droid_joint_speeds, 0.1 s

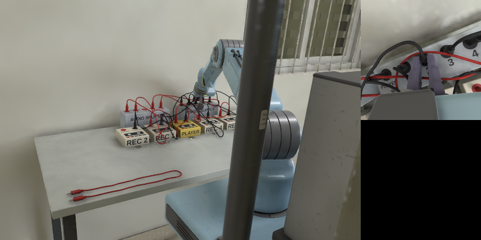R joints 22 65 1 57 19 17 -34, 819 -287 112, 68 -16 -71, -22 -98 1, 10. Torso joints 521. Base. Camera -409 529 519, 81 -48 -33, -50 -87 5

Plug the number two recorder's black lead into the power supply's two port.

[0.00, 0.00, 0.00, 0.00, 0.00, 0.00, 0.00, 0.72, 0.000, 0.000, 0.000, 0.00]
